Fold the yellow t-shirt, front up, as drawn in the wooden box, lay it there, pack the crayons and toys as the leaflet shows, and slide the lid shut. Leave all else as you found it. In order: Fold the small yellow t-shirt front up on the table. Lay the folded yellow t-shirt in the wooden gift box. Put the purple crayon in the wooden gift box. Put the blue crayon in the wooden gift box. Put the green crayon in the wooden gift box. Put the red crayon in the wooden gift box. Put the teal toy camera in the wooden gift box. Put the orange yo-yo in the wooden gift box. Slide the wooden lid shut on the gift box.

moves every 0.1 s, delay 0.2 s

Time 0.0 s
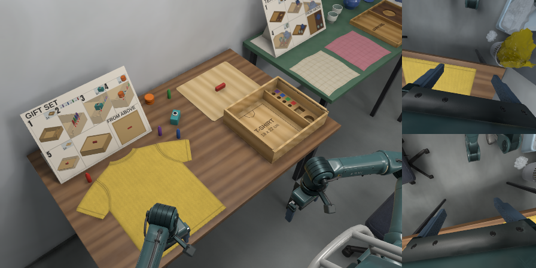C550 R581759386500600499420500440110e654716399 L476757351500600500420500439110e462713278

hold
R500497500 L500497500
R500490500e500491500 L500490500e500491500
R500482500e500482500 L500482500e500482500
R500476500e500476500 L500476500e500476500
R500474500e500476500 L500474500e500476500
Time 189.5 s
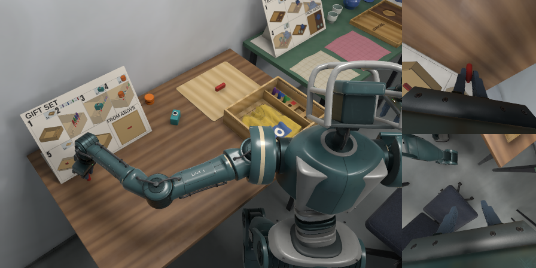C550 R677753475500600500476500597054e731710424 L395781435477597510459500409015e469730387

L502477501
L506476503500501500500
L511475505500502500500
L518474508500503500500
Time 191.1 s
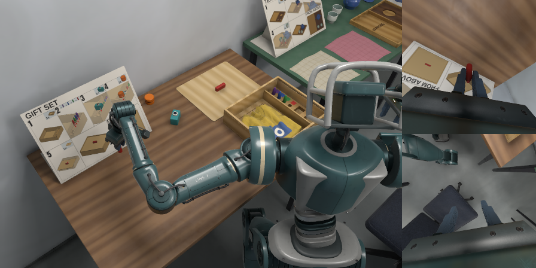C550 R677753475500600500476500597054e731710424 L428758451478597512449499414015e472728380

L537499518501503500500
L539499518500503500500
L541499519500503499500
L542499520500503499500e494499513
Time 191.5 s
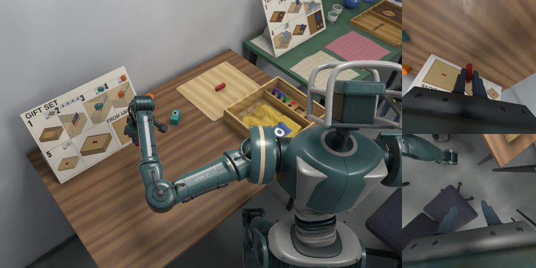C550 R677753475500600500476500597054e731710424 L443758458478597513446500416015e471728381

L542499520e493499516
L544499521500503500500e491500521
Re500501500 L545499522500503499500e490497525
L544499521500503499500e491496528
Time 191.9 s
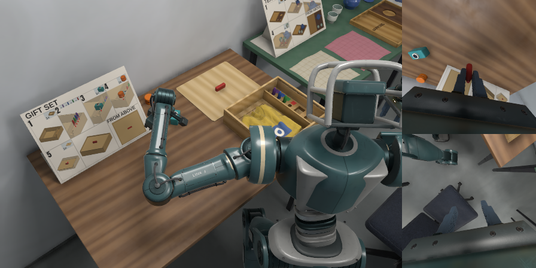C550 R677753475500600500476500597054e731710424 L461757466479597514444500417015e469727386

L545498522501503499500e492492532
L546501522500503500500
L547500522500503500500
L548500522500503499500
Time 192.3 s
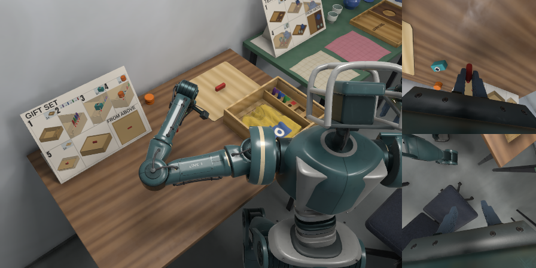C550 R677753475500600500476500597054e731710424 L482757476480597515440500420015e464725402

L547499522501503499500
L548499523501503499500
L547500522500503499500
L548500522500503499500
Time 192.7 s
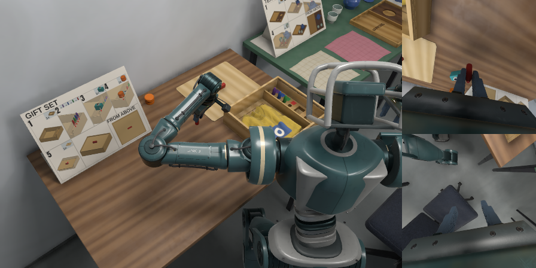C550 R677753475500600500476500597054e731710424 L499756484480597516437500423015e463722417

L547500522500503500500e516491555
L547499522500503500500e520488553
L546499522500503499500
L546500522500503499500
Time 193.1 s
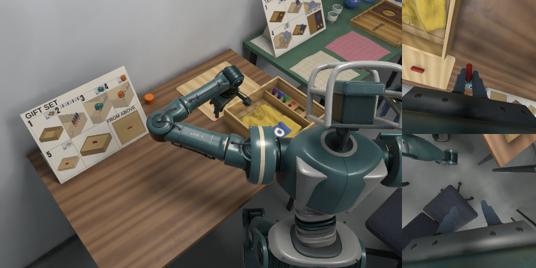C550 R677753475500600500476500597054e731710424 L519756493481597516434499425015e468719440

L546500522500503499500
L544500521501503500500
L543500520501503500500
L542500520
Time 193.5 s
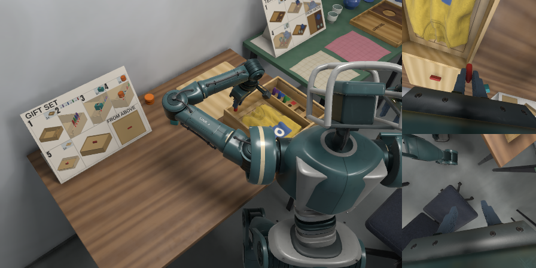C550 R677753475500600500476500597054e731710424 L538756503482597516431499428015e479716461

L541500519500502499500e534489528
L540500519500503499500e533484523
L539499518500503499500e534487521
L538500517500503500500
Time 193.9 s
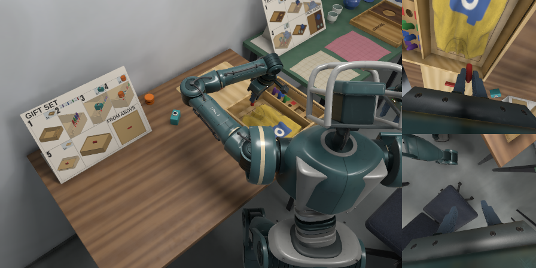C550 R677753475500600500476500597054e731710424 L556756511482597517428499430015e494713475

L537500517501503500500
L535500517
L534500516500502499500
L533500516500503499500
